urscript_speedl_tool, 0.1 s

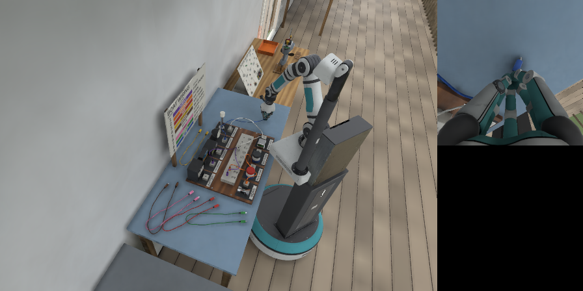R 399 1351 1457, 1 100 5, 87 2 -49, 1, tips 0 -7 150, 12 -4 147, 6 7 150, -4 9 151, -9 -2 151. Base. Camera 2196, 3 76 65, 100 -4 0

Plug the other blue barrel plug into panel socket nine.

speedl(in_tool([0.002, -0.001, -0.025, 0.00, 0.00, 0.00]), a=5)
rq_move(216)
set_thumb([0.000, 0.041, -0.031])
set_index([-0.040, 0.009, -0.043])
set_middle([-0.036, -0.045, -0.050])
set_ring([0.032, -0.045, -0.043])
set_little([0.052, 0.012, -0.051])
set_base([0.000, 0.000, 0.00])
